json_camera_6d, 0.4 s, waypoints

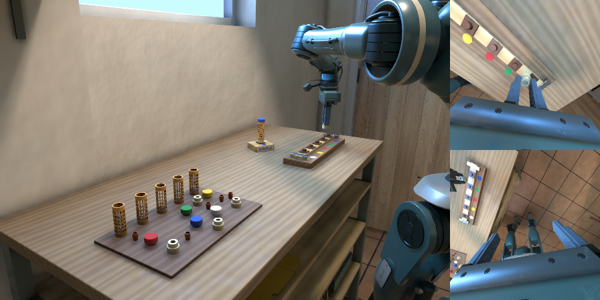R 661 -323 1112, 0 96 29, 100 -3 9, 110. L 388 -109 1348, 1 96 29, 7 -29 95, 18. Base. Camera 392, 0 -96 -29
{"right": {"position": [0.661, -0.323, 1.112], "rotation": [-0.094, -0.292, 0.952, 0.996, -0.027, 0.090], "gripper": 0.110}, "left": {"position": [0.388, -0.109, 1.348], "rotation": [-0.997, -0.014, 0.073, 0.074, -0.289, 0.954], "gripper": 0.018}, "base": [0.000, 0.000, 0.000]}

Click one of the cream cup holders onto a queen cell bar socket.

{"right": {"position": [0.661, -0.323, 1.112], "rotation": [-0.093, -0.292, 0.952, 0.996, -0.026, 0.090], "gripper": 0.110}, "left": {"position": [0.410, -0.100, 1.374], "rotation": [-0.996, -0.018, 0.087, 0.088, -0.297, 0.951], "gripper": 0.016}, "base": [0.000, 0.000, 0.000]}
